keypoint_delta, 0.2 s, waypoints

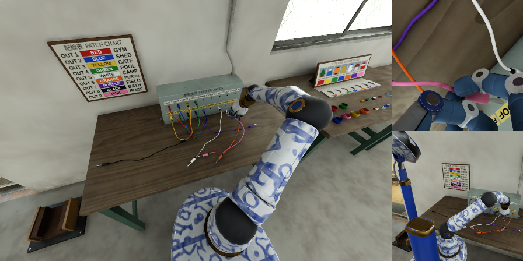R 230 621 670, -15 92 37, -37 -40 84, 14, tips 0 28 101, 8 0 130, -8 0 130. Base. Camera 705, 0 75 66, 100 0 0

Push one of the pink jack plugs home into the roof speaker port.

R498528526506500501512505495t500500500i485500490m513498490 B500500500
